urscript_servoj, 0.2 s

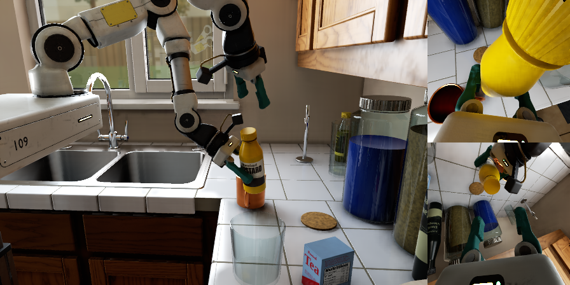R joints -34 35 -8 89 -141 -35 144, 516 136 334, 24 47 -85, -64 74 23, 54. L joints 37 61 29 121 -19 -45 -46, 519 175 153, 82 -20 -54, -39 -88 -27, 56. Torso joints 931. Camera 493 -530 415, -9 96 -27, 100 9 -2
servoj([-0.6014, 0.6104, -0.1331, 1.5467, -2.4556, -0.6158, 2.5055]) # right
rq_move(64) # right
servoj([0.6497, 1.0727, 0.4990, 2.1065, -0.3256, -0.7771, -0.8108]) # left
rq_move(57) # left
set_torso([0.931])

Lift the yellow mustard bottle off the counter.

servoj([-0.6965, 0.7061, -0.2108, 1.4301, -2.4112, -0.6327, 2.5432]) # right
servoj([0.6421, 1.0180, 0.4454, 2.0585, -0.3232, -0.7949, -0.8834]) # left
rq_move(91) # left
